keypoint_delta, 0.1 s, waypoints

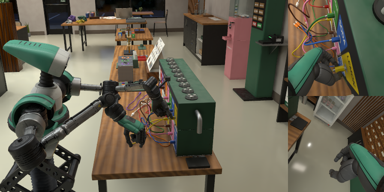R -42 612 1054, 1 100 0, 99 -1 -13, 14, tips 15 27 124, 15 67 125, 7 43 74, -10 40 66, -21 39 59. L 128 671 1435, 56 74 -37, 15 -54 -83, 8, tips 16 -31 124, 15 -63 126, 6 -46 62, -10 -43 56, -22 -42 51. Base. Camera 875, -1 36 93, 100 2 0

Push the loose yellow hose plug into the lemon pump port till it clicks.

R500500501496499501505499499t500500500i500500500m500500500r500500500l500500500 L486503499497499495496504503t501501500i500499499m500501501r501501501l500500500 B500500499
